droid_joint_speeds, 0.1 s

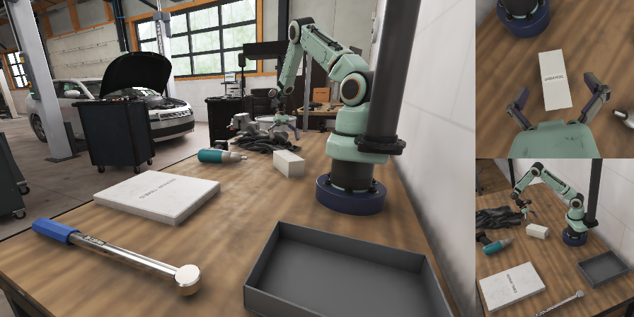R joints 39 48 -13 98 -44 72 32, 223 -165 113, -38 54 -75, 73 67 12, 92. Camera 12 616 305, 44 -84 -31, -89 -46 -4

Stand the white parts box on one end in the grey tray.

[-0.06, 0.09, 0.00, -0.08, 0.16, -0.05, 0.17, 0.00]
